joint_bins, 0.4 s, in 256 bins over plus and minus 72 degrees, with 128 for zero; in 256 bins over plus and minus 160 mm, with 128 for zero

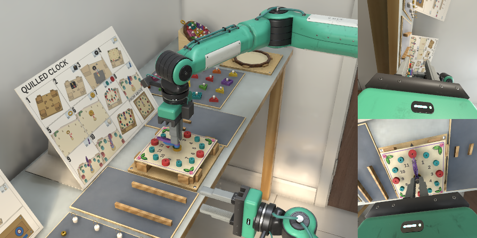R joints 87 13 -89 80 87 -90 67, 632 12 74, 0 0 -100, 0 -100 0, 11. L joints -10 33 -36 137 -56 -52 158, 476 188 59, 100 1 1, -1 1 100, 44. Torso joints 546. Base. Camera 207 874 768, 36 -75 -55, -91 -42 -3

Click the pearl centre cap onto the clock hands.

128 128 128 128 128 128 128 48 128 128 128 128 128 128 128 103 128 128 128 128
